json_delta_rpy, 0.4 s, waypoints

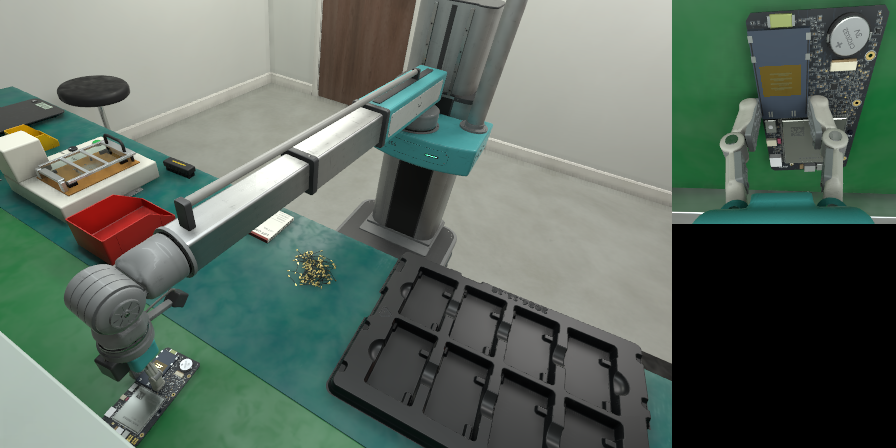R 1044 -48 767, -1 0 -100, -12 99 0, 32. Camera 1171 315 1348, -69 -34 -64, -50 86 8

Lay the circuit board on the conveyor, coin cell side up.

{"arm": {"position": {"x": -0.1, "y": 0.1, "z": -0.2}, "grip": 0.59}}
